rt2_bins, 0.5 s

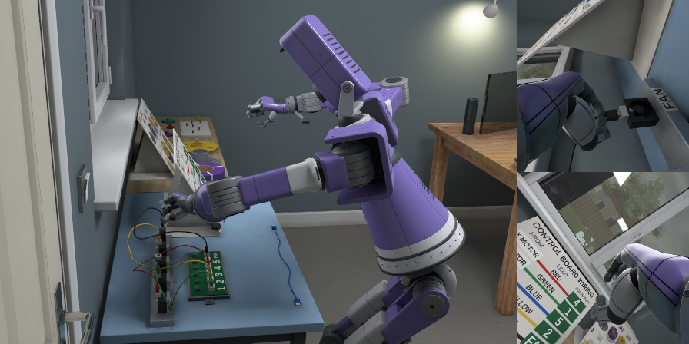R 467 -424 335, 71 -7 -70, 65 44 62, 14, tips 17 27 106, 17 67 108, 7 43 74, -10 40 66. L 665 -14 100, 82 24 -52, -37 91 -16, 0, tips 17 -38 107, 19 -52 109, 6 -43 74, -10 -40 66. Base. Camera 0 1576 843, 20 -92 -32, -97 -22 3

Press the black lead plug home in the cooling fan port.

0 128 128 128 128 128 128 218 128 128 128 128 128 128 128 128 128 128 128 128 127 129 118 127 128 128 255 128 125 125 128 131 125 128 128 126 128 128 126 128 128 128
